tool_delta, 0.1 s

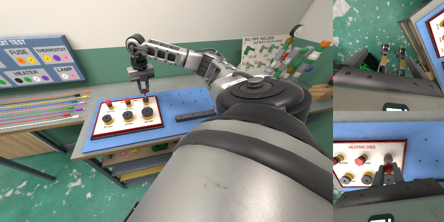R -114 335 473, 0 100 0, 91 0 42, 24. L -338 157 2, 0 100 0, 60 0 80, 110. Base. Head -53 46. Camera 1215, 0 72 70, 100 0 0

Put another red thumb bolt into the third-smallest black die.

R500499513500500500477 L500500500 B500500500 E500500
